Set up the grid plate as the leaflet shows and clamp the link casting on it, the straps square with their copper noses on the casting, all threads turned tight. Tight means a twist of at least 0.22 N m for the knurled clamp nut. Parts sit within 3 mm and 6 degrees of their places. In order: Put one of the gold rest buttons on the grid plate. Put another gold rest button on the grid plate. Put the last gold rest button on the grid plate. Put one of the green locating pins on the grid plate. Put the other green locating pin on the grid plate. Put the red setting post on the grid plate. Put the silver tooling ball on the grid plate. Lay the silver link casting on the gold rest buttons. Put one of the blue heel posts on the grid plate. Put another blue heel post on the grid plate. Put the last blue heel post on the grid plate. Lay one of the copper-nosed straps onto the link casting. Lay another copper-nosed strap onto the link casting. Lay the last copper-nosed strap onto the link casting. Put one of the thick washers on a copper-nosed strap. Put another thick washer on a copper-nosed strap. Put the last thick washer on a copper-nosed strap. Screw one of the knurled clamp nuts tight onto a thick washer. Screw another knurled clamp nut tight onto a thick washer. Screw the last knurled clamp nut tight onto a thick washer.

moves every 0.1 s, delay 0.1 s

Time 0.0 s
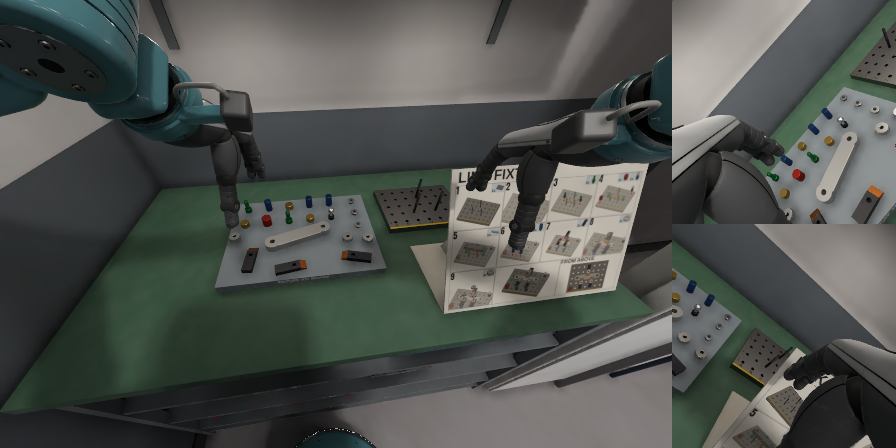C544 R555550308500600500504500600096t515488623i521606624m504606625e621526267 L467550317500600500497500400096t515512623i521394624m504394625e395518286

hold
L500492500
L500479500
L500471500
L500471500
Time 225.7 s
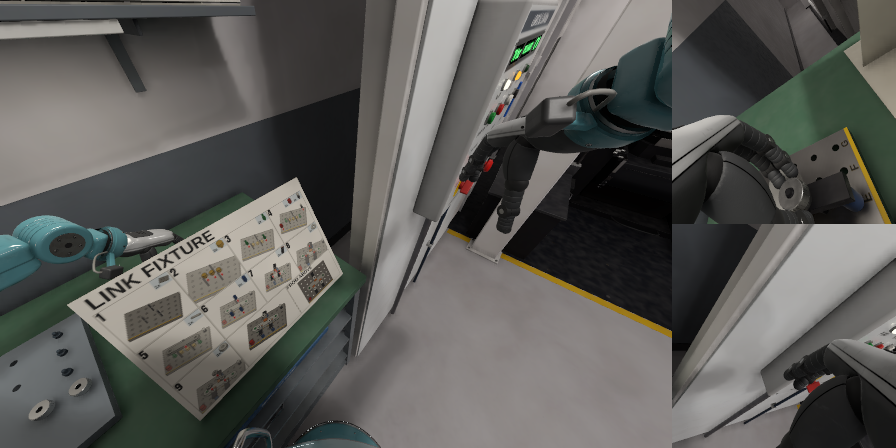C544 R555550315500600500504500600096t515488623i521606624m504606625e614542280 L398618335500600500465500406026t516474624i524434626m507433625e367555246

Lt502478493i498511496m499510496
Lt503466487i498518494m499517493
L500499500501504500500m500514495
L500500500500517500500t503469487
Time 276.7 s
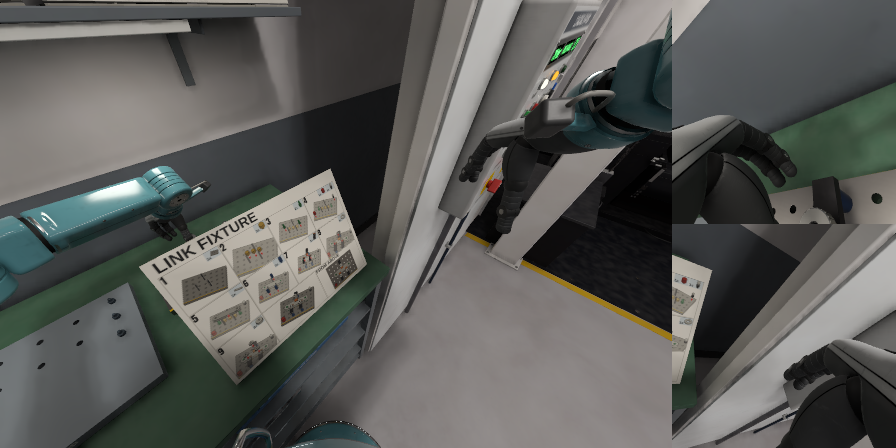C544 R555550315500600500504500600096t515488623i521606624m504606625e614542280 L389617359501600500597499477055t501497623i524428625m507427625e389556286

L508500508501486501500t515473500
L510500505501485501500t522472500
L510500501501485500500t527474500
L507500496500485500500t528473499
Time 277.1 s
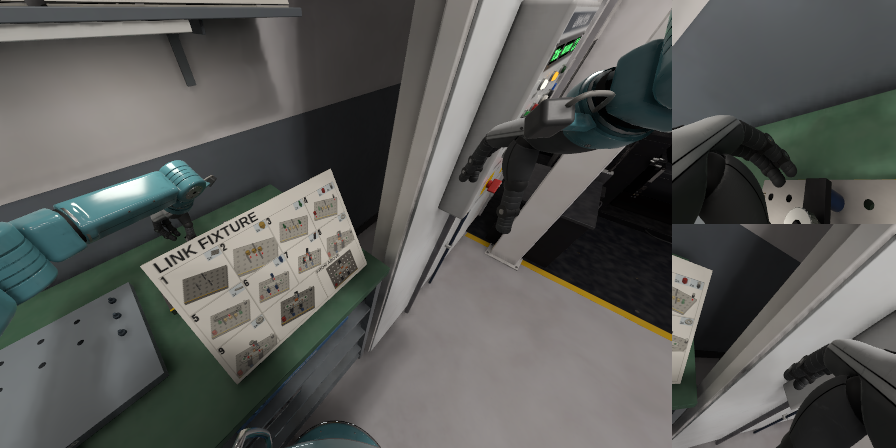C544 R555550315500600500504500600096t515488623i521606624m504606625e614542280 L393617360501600500600499496045t499488623i524428625m507427625e395558291

L504501490499486501500t521474496
L506502491499491500500
L509501495t503488497
L506501498499499500500t497494498
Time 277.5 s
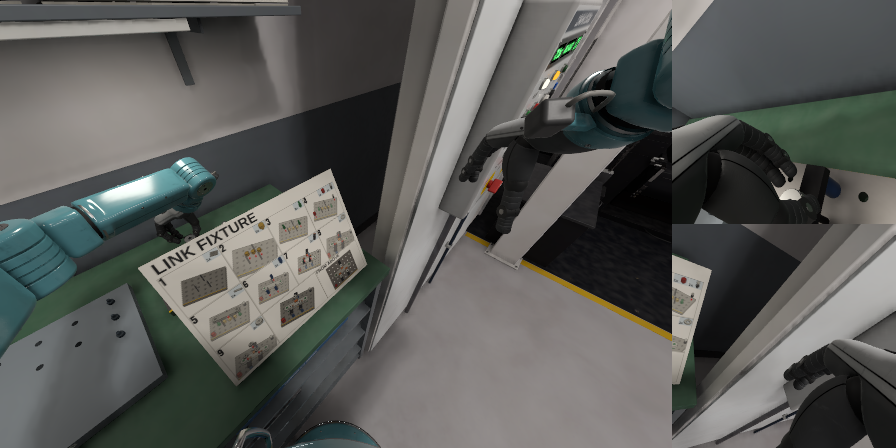C544 R555551315500600500504500600096t515488623i521606624m504606625e614542280 L396617357500600501599500511026t527469622i524428625m507427625e398558291

Lt495499500
Lt493504501
Lt491507502
Lt490508502
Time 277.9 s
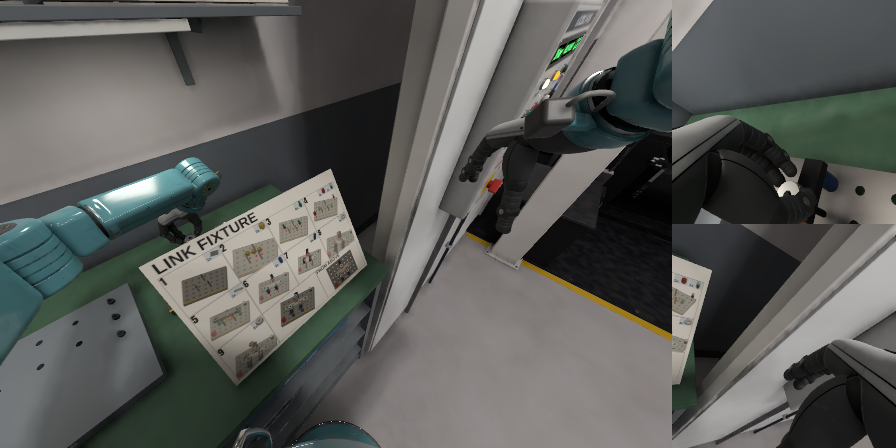C544 R555550315500600500504500600096t515488623i521606624m504606625e614542280 L398617357500600501599500512023t527466622i524428625m507427625e399559292

Lt490508502
L495500497t491507501
L490500496t494506500
L490500492t497504500
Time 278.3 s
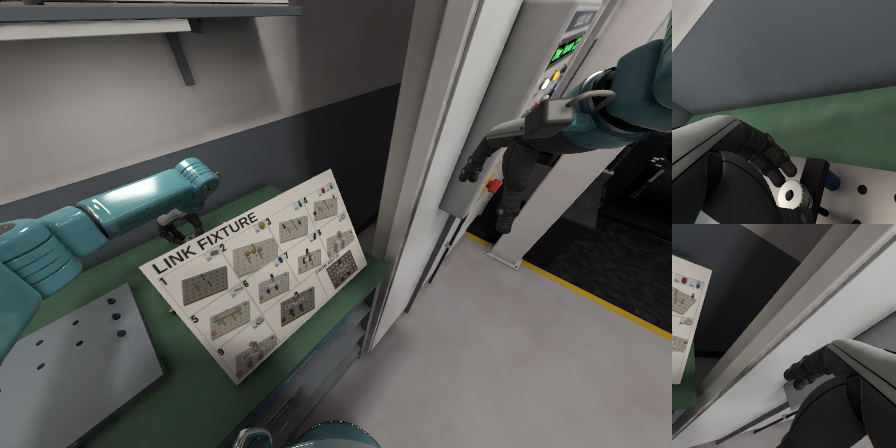C544 R555550315500600500504500600096t515488623i521606624m504606625e614542280 L397617357500600500599500512034t516476624i524428625m507427625e398559292

L492500488
L491500489
L487500493t501496500
L486501499t502495500
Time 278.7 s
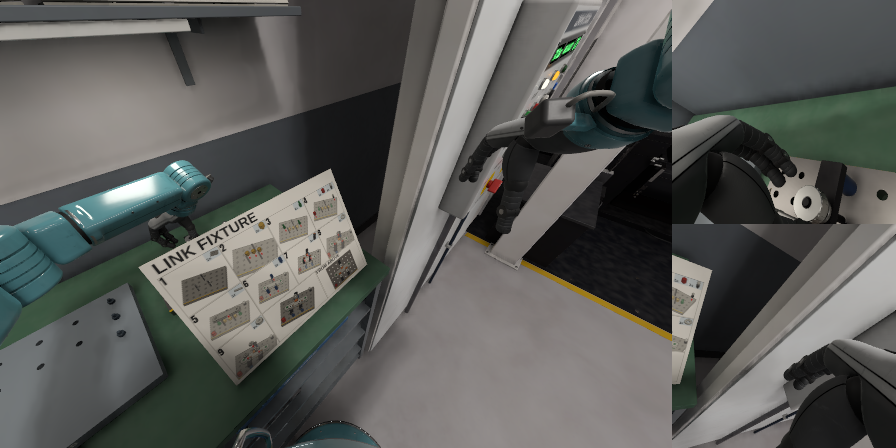C544 R555550315500600500504500600096t515488623i521606624m504606625e614542280 L394617353500600500599500512041t512484624i524428625m507427625e393559288

L485501504t503493500
L488500510t506492500e505495506
L494500515t508493500
L503500517t511495500
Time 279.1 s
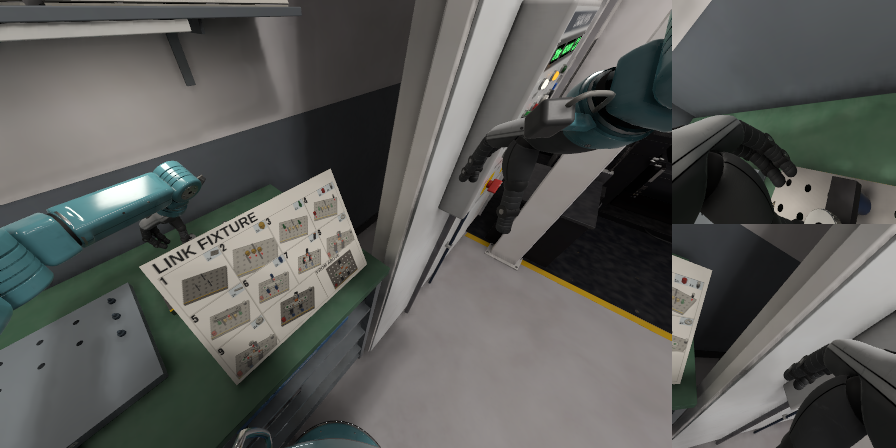C544 R555550315500600500504500600096t515488623i521606624m504606625e614542280 L388617355500600499599500512036t507479624i524428625m507427625e394557289

L511500515t512500500
L516501508t508505501
L518501502t504509502
L516502495t500512502
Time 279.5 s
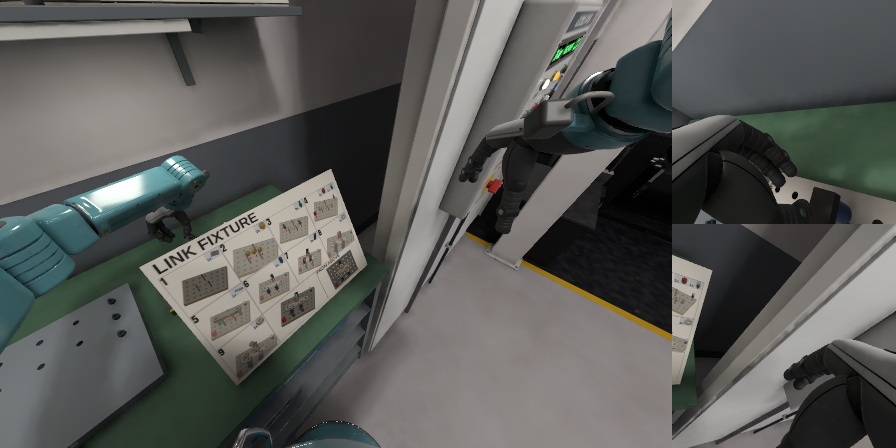C544 R555551315500600500504500600096t515488623i521606624m504606625e614542280 L391617359500600500599500512027t522469623i524428625m507427625e398558292

L512502490t496513502
L505501486t494511501
L499501484t493507501
L492501487t492502500
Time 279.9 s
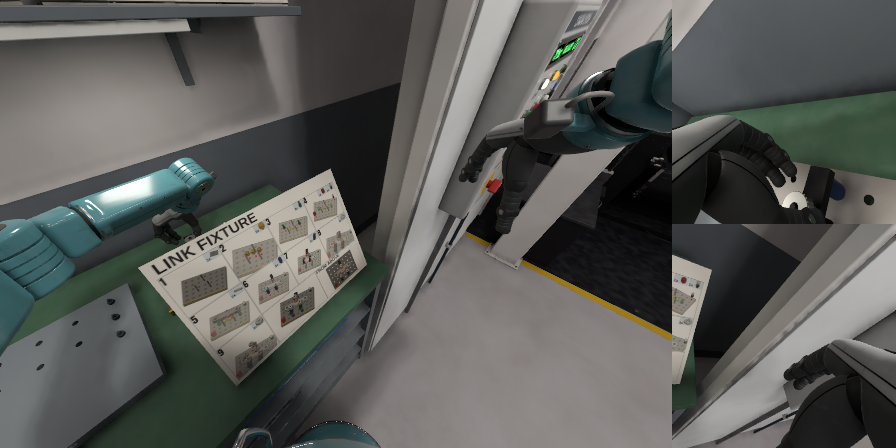C544 R555551315500600500504500600096t515488623i521606624m504606625e614542280 L395617356500600500599500512041t523483625i524428625m507427625e396558290

L488500492t492497500
L486500498t494494499
L485501504t496490499
L487501510t500488499
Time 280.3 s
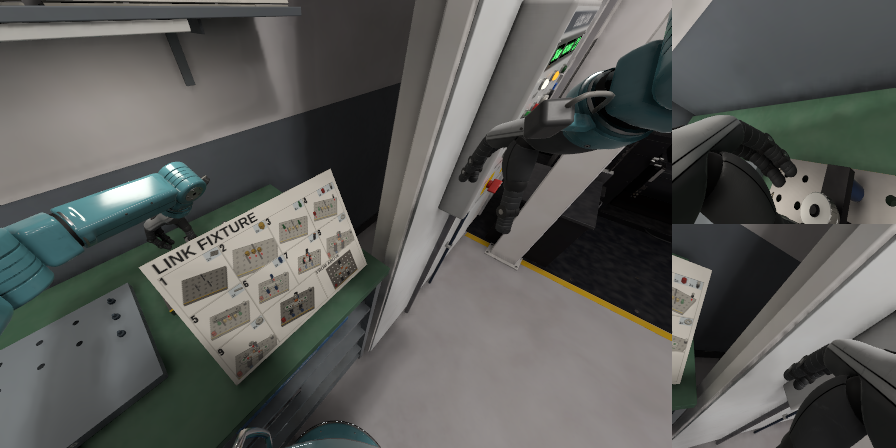C544 R555551315500600500504500600096t515488623i521606624m504606625e614542280 L391617353501600500599499511047t512490625i524428625m507427625e392558287

L493500515t505487500
L502500516t511488500
L510500515t513492501
L515500511t514499501
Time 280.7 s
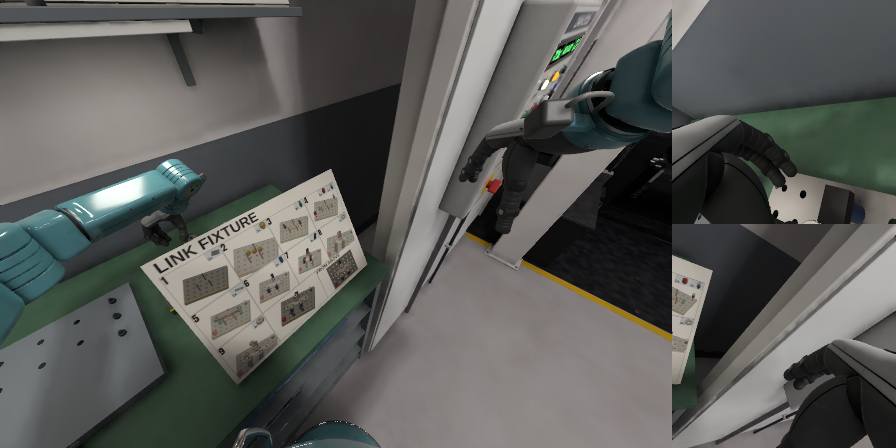C544 R555551315500600500504500600096t515488623i521606624m504606625e614542280 L388617357500600499599500512028t505471622i524428625m507427625e397558291

L518500504t512507502
L517501496t508513503
L516501491t504519504
L515501492t496521504
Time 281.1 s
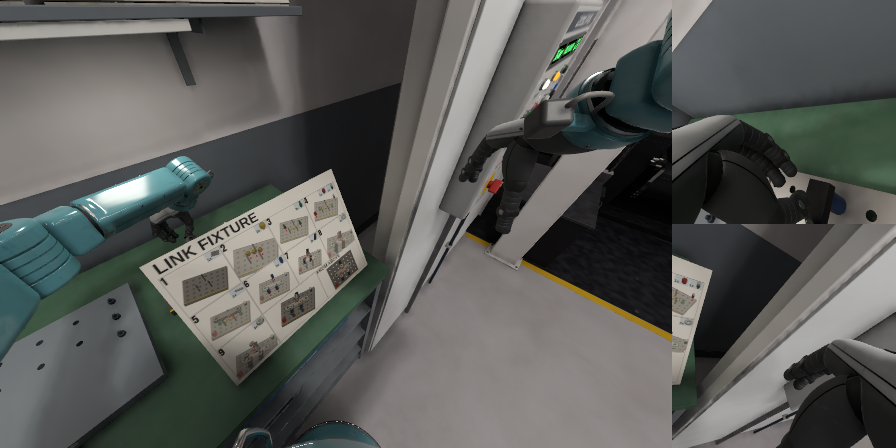C544 R555551315500600500504500600096t515488623i521606624m504606625e614542280 L393617358500600501599500512021t524464621i524428625m507427625e398559291

L515502495t494520503e502499502
L510501498t494513501
Lt493499500
Lt493493499
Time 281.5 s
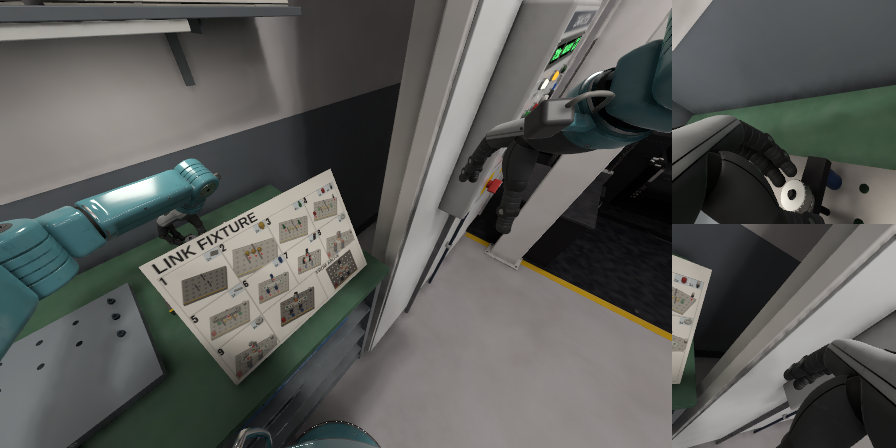C544 R555551315500600500504500600096t515488623i521606624m504606625e614542280 L398617357500600500599500512044t522486625i524428625m507427625e398558292

hold
L501500500500498500500
L501501500500487500500
L500501501500474500500t500499500
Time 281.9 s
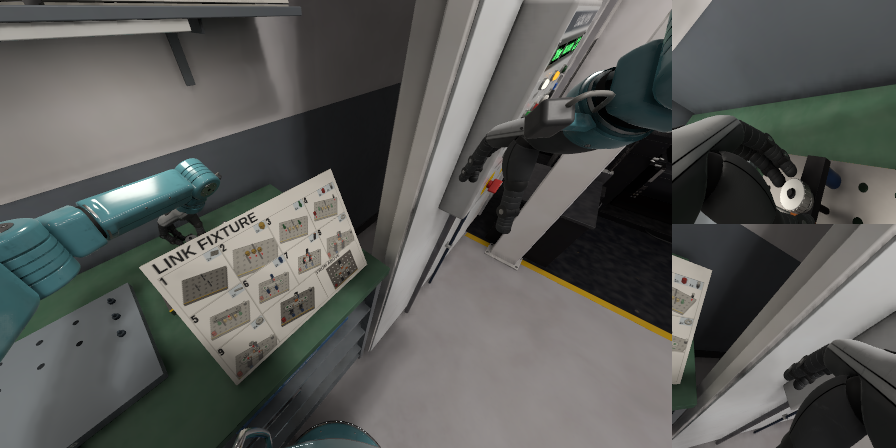C544 R555550315500600500504500600096t515488623i521606624m504606625e614542280 L398617357500600500599500513037t515480624i524428625m507427625e398558292

L500501501500466500500
L500500501500466500500
L501500500499478500500
L501500499500491501500
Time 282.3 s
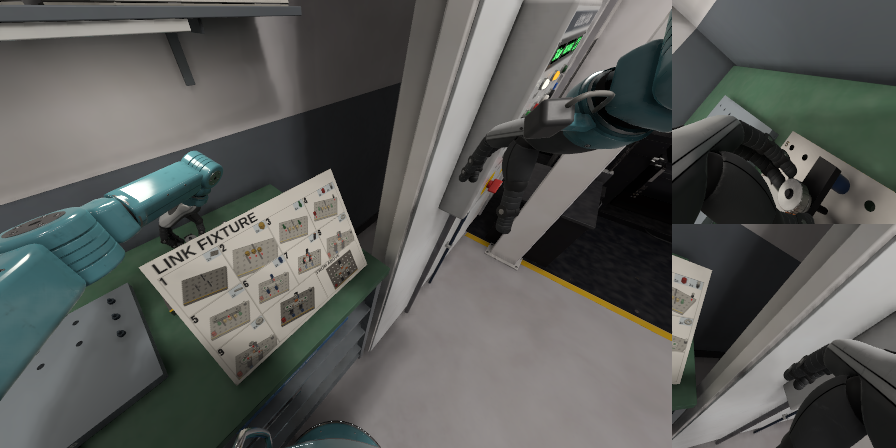C544 R555551315500600500504500600096t515488623i521606624m504606625e614542280 L398618357501600500585499553037t515479624i524428625m507427625e412559299

hold
hold
L499500501t500498500i500502500m500502500
L499500501499503500500t500493500i500507500m500507500
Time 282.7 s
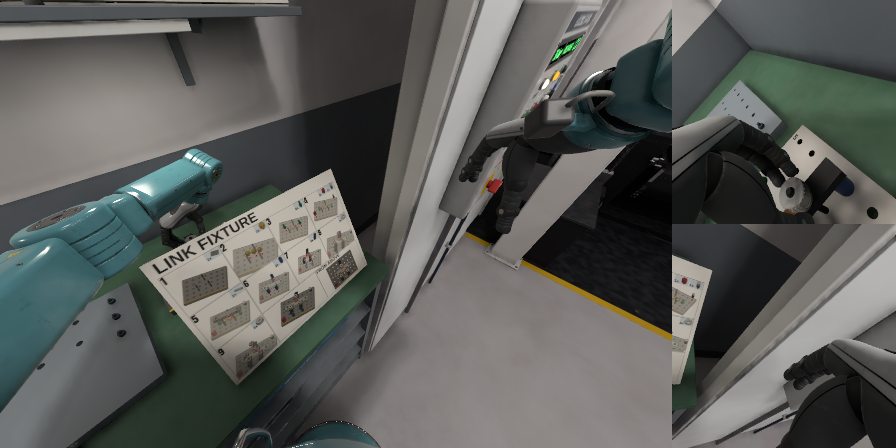C544 R555550315500600500504500600096t515488623i521606624m504606625e614542280 L398618357500600500580500560037t515479624i524428625m507427625e415559300

L499500501500515500500t500489500i500511500m500511500
L499500500500528500500t500496500i500501500m500502500
L499500499500537500500t501487496i499505498m500505497e458499479
L500500499500544499500t502474490i498510496m499510495
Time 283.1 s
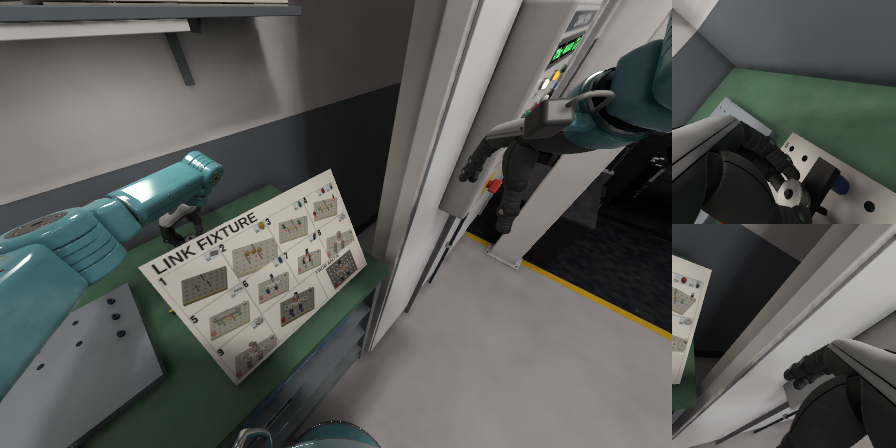C544 R555551315500600500504500600096t515488623i521606624m504606625e614542280 L398618357500600500593500536024t516473625i524434625m507434625e404559295

L500500499500549499500t503468487i498514495m499514494
L498500499500552500500t502471488
L498499499500553500500t501470488i498516495m500515494e461490467
L498499500500553499500
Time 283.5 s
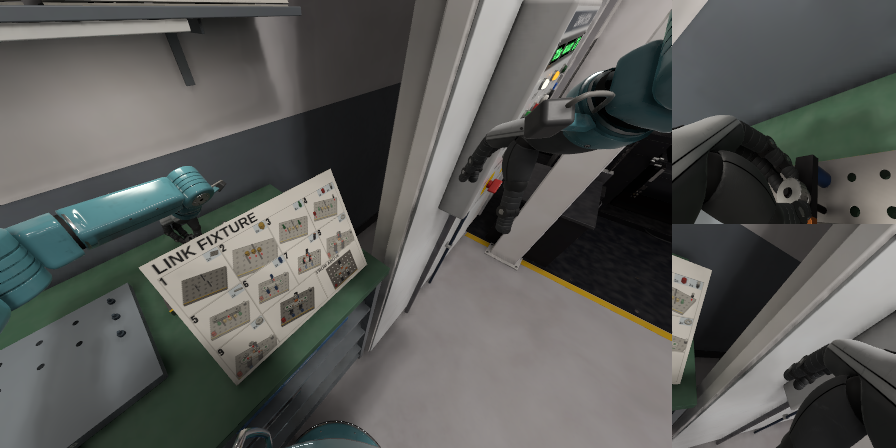C544 R555551315500600500503500600096t515488623i521606624m504606625e614542280 L398618357500600500594500465019t518469623i523436624m506436624e386557282

L498500500500553499500m500513495
L499500500500553499500t499470487
L499500500500552500500e481489473
L499500501500548500500
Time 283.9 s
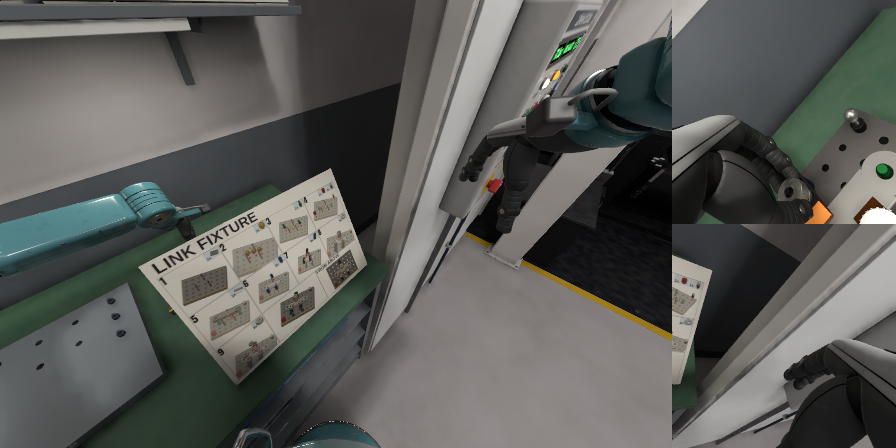C544 R555550315500600500504500600096t515488623i521606624m504606625e614542280 L398618356500600499543499410018t519469624i523435625m506436624e375552269

L499500501500543499500
L500500501500539499500t495471487
L500500501500537499500
L500500500500536500500e503500506
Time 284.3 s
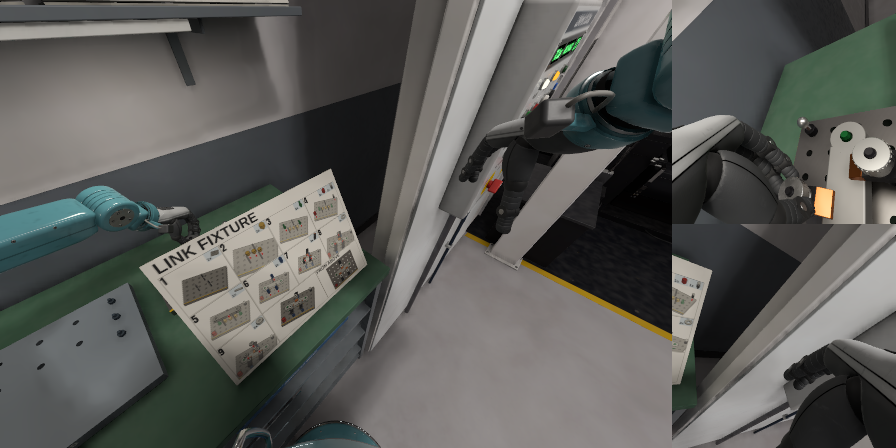C544 R555551315500600500504500600096t515488623i521606624m504606625e614542280 L398618357500600499484499401018t522469623i523435625m506437624e374551267

L498499501501537500500t492471488
L498499501501539500500e511514515
L498499501500541500500t488473488
L499500501500541500500
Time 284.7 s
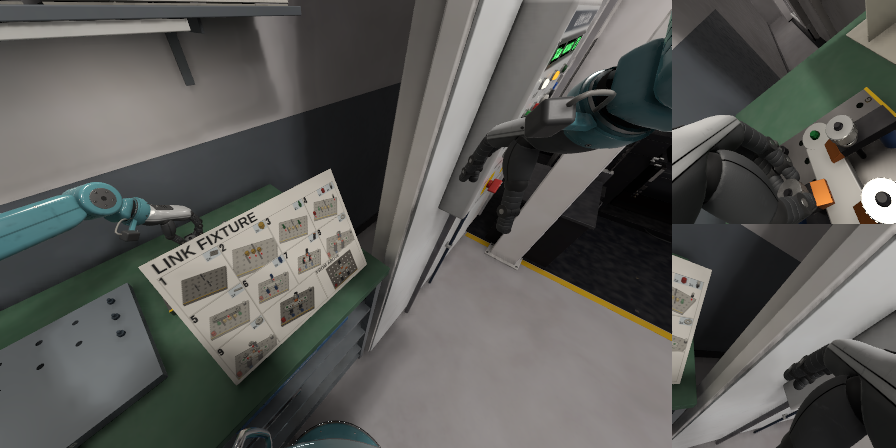C544 R555550315500600500504500600096t515488623i521606624m504606625e614542280 L398618357500600500441499419015t525467623i523437625m506437624e376554270

L497499502500539500500t485474488i499512495m500513494
L496499503500536500500
L495498504501523500500t494474488i498512496m499516494
L496498505501509501500
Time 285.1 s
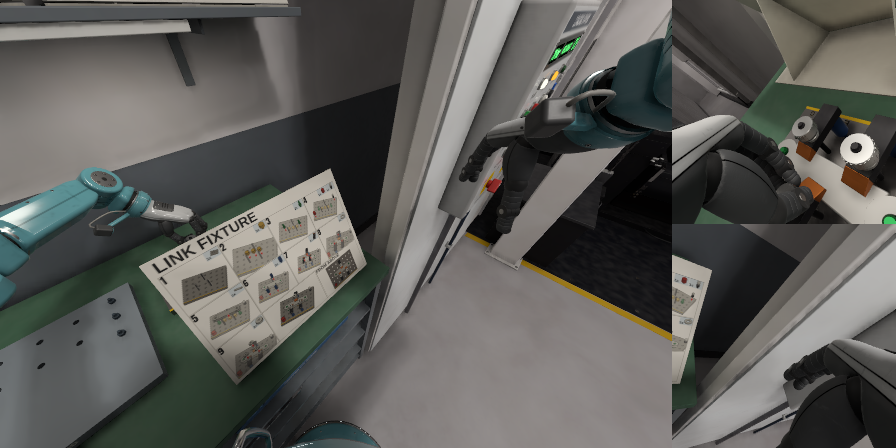C544 R555550315500600500504500600096t515488623i521606624m504606625e614542280 L399618356501600499407500463006t526461621i523442623m506437624e387558284

Lt492480491i498510497m500515494
Lt490491496i499509497m501512495
Lt492494498i499507498m500511496
L495499504500497501500t491501501i499503499m500506497
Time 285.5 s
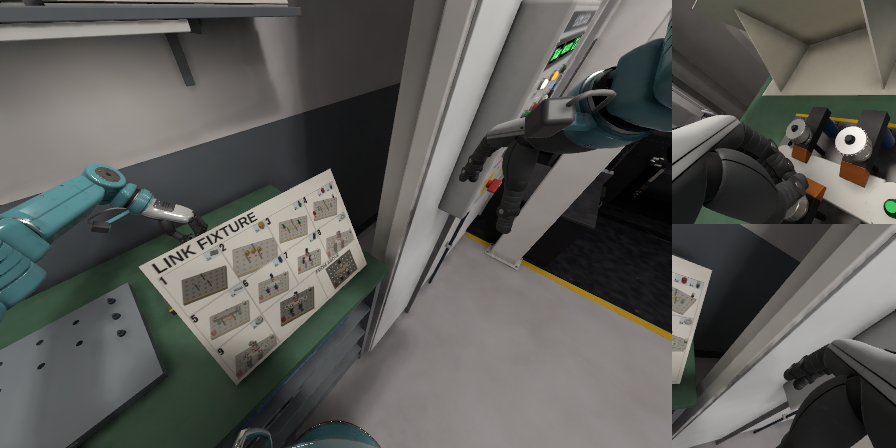C544 R555550315500600500504500600096t515488623i521606624m504606625e614542280 L399618356501600500404501472000t529451618i523444623m506440624e391558287

L494499503500495501500t488515505i500493501m500496500
L494499503500492501500t487525506i501485502m501489501
L494499503500486501500t486529506i501485502m501488501
L492500503500472501500t484532506
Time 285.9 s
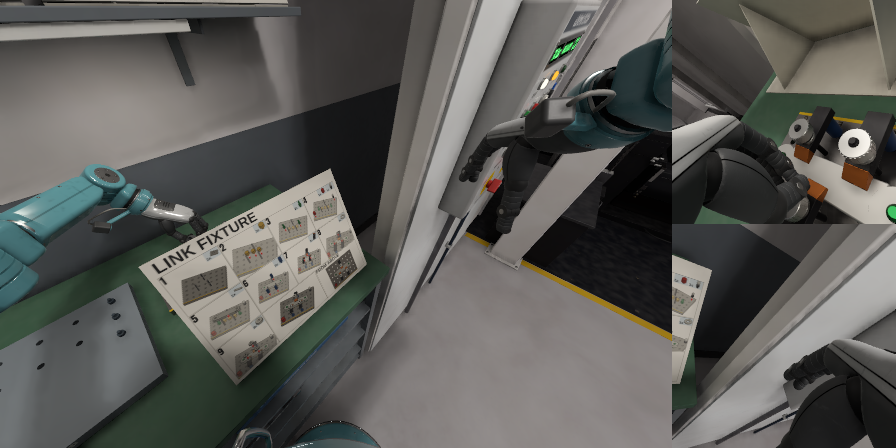C544 R555550315500600500504500600096t515488623i521606624m504606625e614542280 L399618357501600499406501467002t529454619i523437625m506436625e388558285

L490501501500459501500t481533504
L488501500500456501500t479534503m500499500
L488502499500459501500t478534502e479485472
L492502500500461500500t480525499
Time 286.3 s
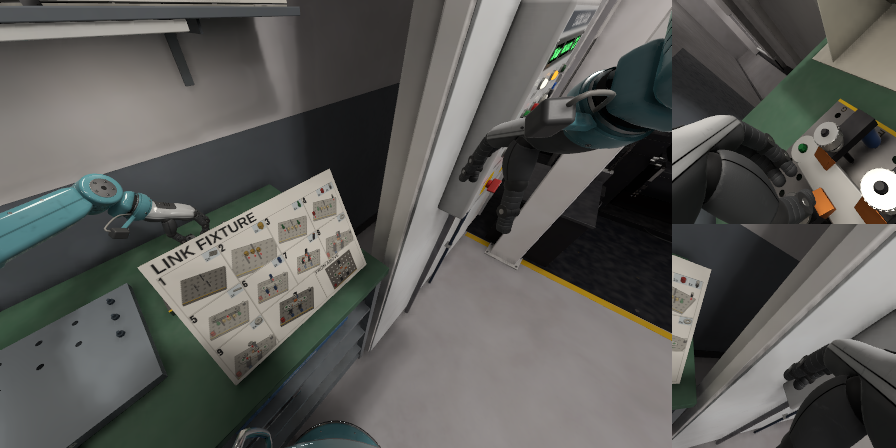C544 R555551315500600500504500600096t515488623i521606624m504606625e614542280 L399617357500600499433499426033t522475623i524428626m507427625e377556272

L501500499500463500500t500496501
L503499499501465500500t508485501
L502499500501464500500t509483501e499508495
L500500500500458500500t505490500e504519500
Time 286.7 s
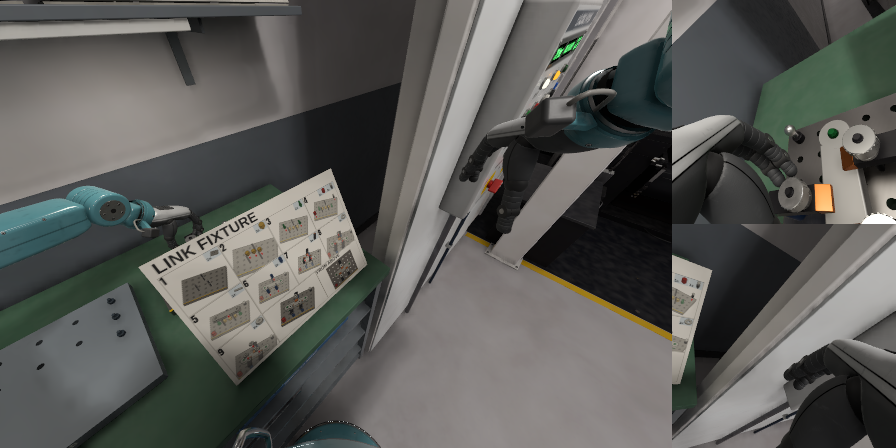C544 R555550315500600500504500600096t515488623i521606624m504606625e614542280 L398618357500600499481499402046t510489624i524428626m507427625e373552266

L499500501500452500500t502496500
L499499501501449500500
L500499501501451501500
L500500500500468501500
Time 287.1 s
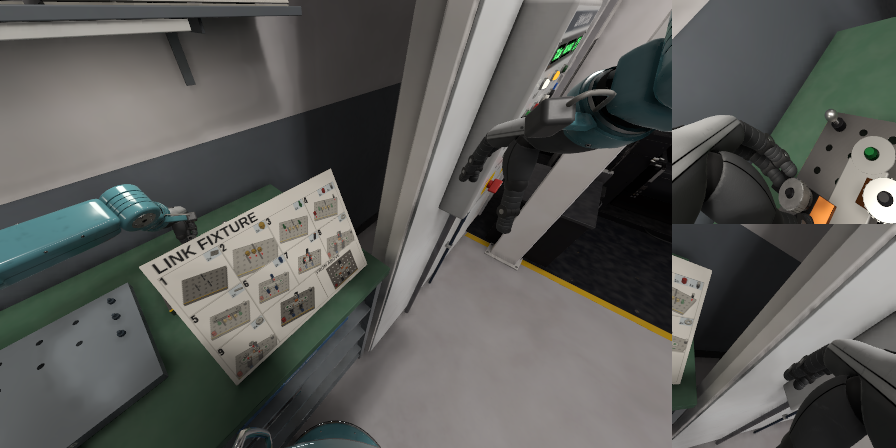C544 R555550315500600500504500600096t515488623i521606624m504606625e614542280 L398618357501600500553499415037t515479624i524428626m507427625e379560272

hold
hold
hold
Lt500497500i500504500m500503500
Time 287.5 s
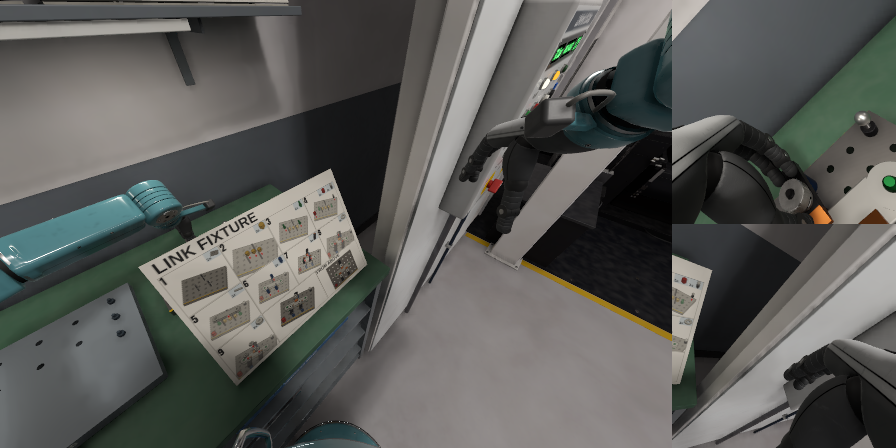C544 R555550315500600500504500600096t515488623i521606624m504606625e614542280 L398617357500600500568500427037t515479624i524428626m507427625e380561274

L501501500500503500500t500492500i500510500m500509500
L500501500500522500500t500494500i500506500m500506500
L500501500500542500500t501491498i499505498m499505498
L499500499500548500500t502480494i498509497m499509496
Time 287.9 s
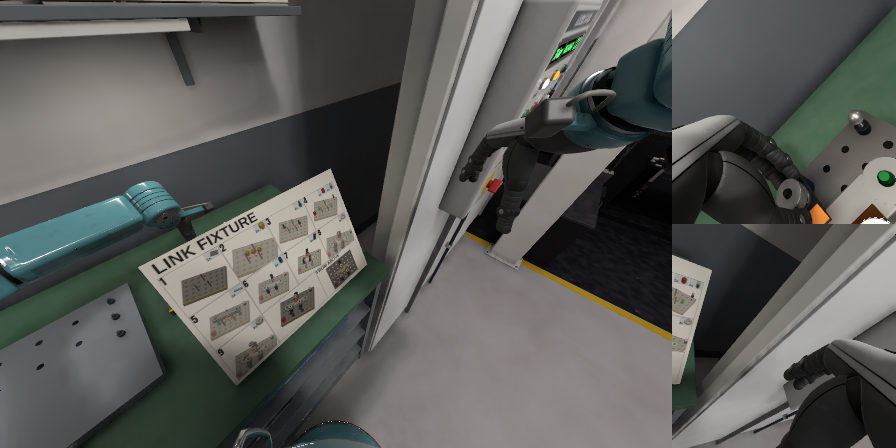C544 R555550315500600500504500600096t515488623i521606624m504606625e614542280 L398618357500600500559500419025t515474624i524435626m507433626e379560272

L499500499500546499500t503469488i498515495m499514494e488486485
L499499500500544499500t502469487i498517494m500514494
L499499501500541499500t500470488i498518494m500514495
L500499501500538499500t497471488
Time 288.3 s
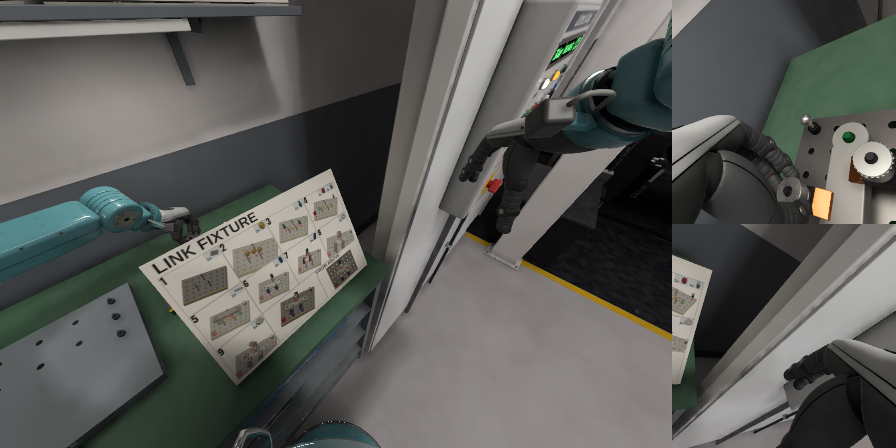C544 R555550315500600500504500600096t515488623i521606624m504606625e614542280 L398618356500600499488499401018t522468623i524435625m506437624e374555265

L501499501501539500500t493471488i497519494
L502499500501541500500t490472487i497520493m500509496
L503499500500542500500t487472487
L503499499500541500500t484473487
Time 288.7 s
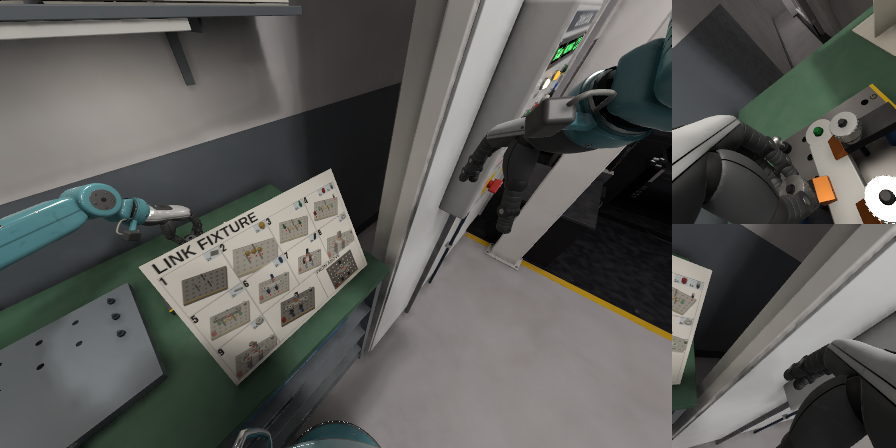C544 R555550315500600500504500600096t515488623i521606624m504606625e614542280 L397618357500600500438499422014t528466623i523434626m504441623e378558272

L500499500500541500500
L499499501500537500500t482475488i499517494m501511495
L497498503501522500500t483477489i499512495m501513494
L496497504501508501500t493475489i498513495m501515494
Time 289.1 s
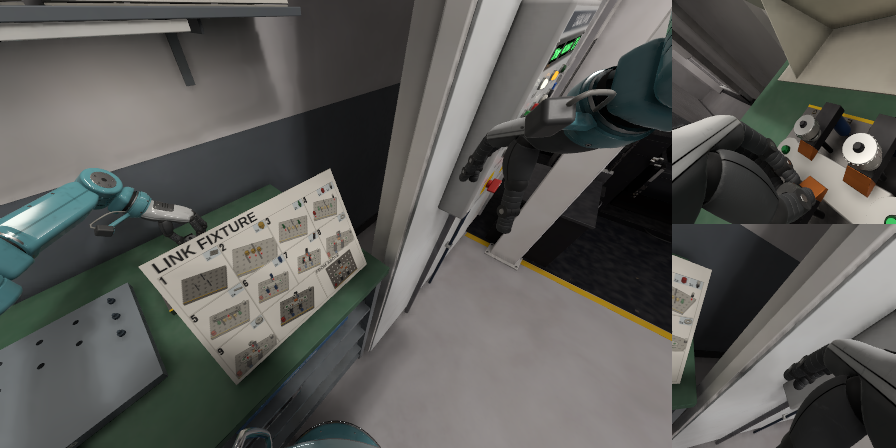C544 R555550315500600500504500600096t515488623i521606624m504606625e614542280 L399618356501600499406501465007t526462621i523443623m505438624e389560284

L496497505
Lt493479491i498509497m500514494
Lt496490495i499508497m499511495
Lt494503502i500501500m499504498
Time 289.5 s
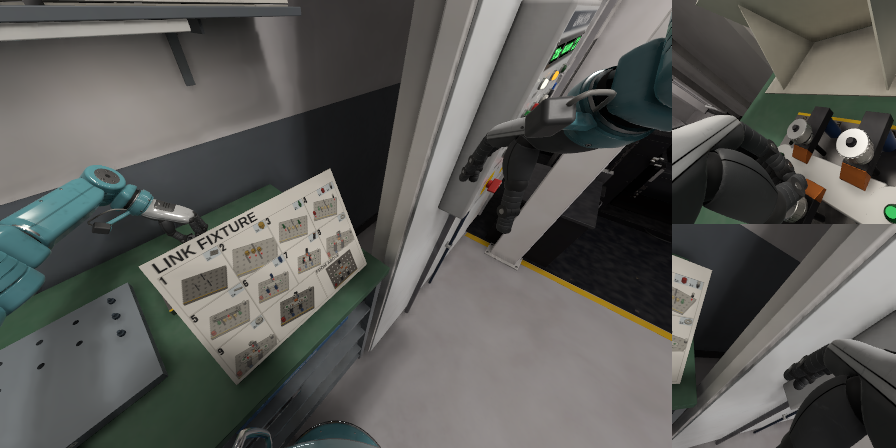C544 R555550315500600500504500600096t515488623i521606624m504606625e614542280 L399618356501600499405501469000t528449617i522445623m507441624e390560285

Lt492519506i501490501m500494500
Lt490528507i501485502m500488501
Lt489532508i501486502m500487502
Lt486534507
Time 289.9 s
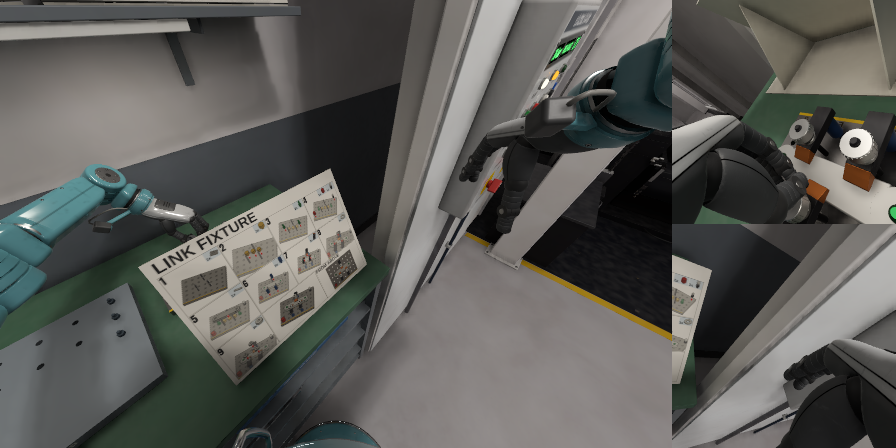C544 R555550315500600500504500600096t515488623i521606624m504606625e614542280 L400618357501600500405501469002t530453617i523436624m506436624e390560285

L490502501t482536505m500497500
Lt480539505
Lt477541504
Lt475542502
